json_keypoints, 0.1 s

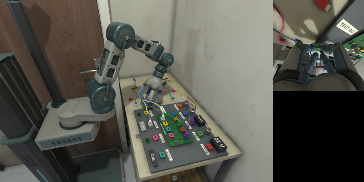R 452 12 57, -48 -24 -84, -18 -92 36, 21, tips 0 -21 157, 21 0 157, 0 19 156, -13 0 153. Base. Camera 295 -598 562, 14 82 -56, 98 -20 -5
{"arm": {"points": [509.1, 40.7, 157.9, 455.5, 30.6, 49.1, 448.2, -7.3, 64.1], "thumb": [0.0, -21.1, 156.8], "index": [21.4, 0.0, 157.3], "middle": [0.0, 19.3, 155.9], "ring": [-12.7, 0.0, 153.4]}, "base": [0.0, 0.0, 0.000]}

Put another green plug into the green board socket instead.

{"arm": {"points": [506.4, 49.2, 152.2, 455.6, 32.3, 42.9, 439.6, 1.2, 62.6], "thumb": [0.0, -20.1, 156.9], "index": [17.6, 0.0, 155.8], "middle": [0.0, 19.1, 155.9], "ring": [-18.4, 0.0, 155.9]}}
